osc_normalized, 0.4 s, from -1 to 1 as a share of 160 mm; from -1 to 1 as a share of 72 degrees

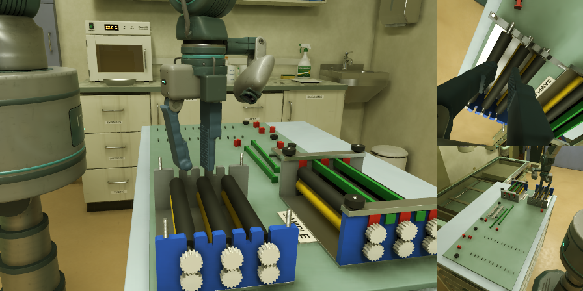R 400 -412 122, 0 -1 -100, 98 21 0, 24. Base. Camera 296 -905 296, 24 93 -28, 97 -25 1

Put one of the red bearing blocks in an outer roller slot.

[0.374, 0.588, -0.027, 0.000, 0.005, 0.511, 0.47, 0.000, 0.000, 0.000]
